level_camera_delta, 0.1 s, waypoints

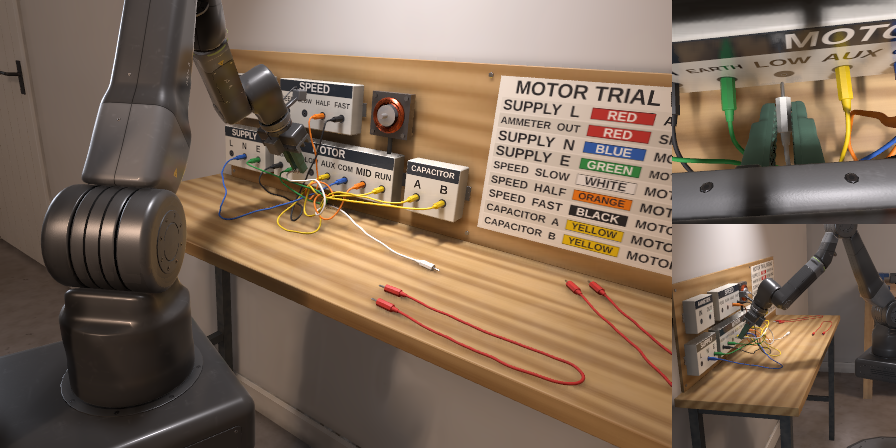R -76 261 1108, 35 82 45, 79 0 -61, 11. Base. Camera 1187, 2 34 94, 100 -5 0

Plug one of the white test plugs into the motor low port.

R503511501501500500489 B500501500
